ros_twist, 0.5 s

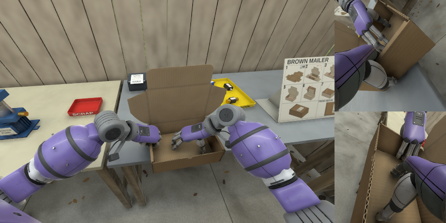R 492 45 796, 0 3 -100, -17 99 3, 96, tips 16 -8 123, 21 105 124, 5 104 126, -12 107 122. L 463 199 802, 30 17 -94, -49 87 0, 3, tips 17 -40 124, 27 -58 126, 5 -59 125, -13 -59 121. Base. Head 19 42. Camera 178 27 1276, 70 24 -67, 33 -95 0

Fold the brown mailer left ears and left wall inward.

right_twist: {linear: {x: 0.000, y: 0.000, z: 0.000}, angular: {x: 0.00, y: 0.00, z: 0.00}}
right_gripper: {position: 0.096}
right_thumb: {thumb_x: 0.000, thumb_y: 0.000, thumb_z: 0.000}
right_index: {index_x: 0.000, index_y: 0.000, index_z: 0.000}
right_middle: {middle_x: -0.002, middle_y: 0.007, middle_z: -0.002}
right_ring: {ring_x: 0.000, ring_y: 0.000, ring_z: 0.000}
left_twist: {linear: {x: 0.000, y: 0.000, z: 0.000}, angular: {x: 0.00, y: 0.00, z: 0.00}}
left_gripper: {position: 0.000}
left_thumb: {thumb_x: 0.002, thumb_y: -0.002, thumb_z: -0.001}
left_index: {index_x: 0.000, index_y: -0.002, index_z: 0.002}
left_middle: {middle_x: 0.000, middle_y: 0.000, middle_z: 0.000}
left_ring: {ring_x: 0.000, ring_y: 0.000, ring_z: 0.000}
cmd_vel: {linear: {x: 0.000, y: 0.000}, angular: {z: 0.000}}
head: {pan: 0.00, tilt: 0.00}
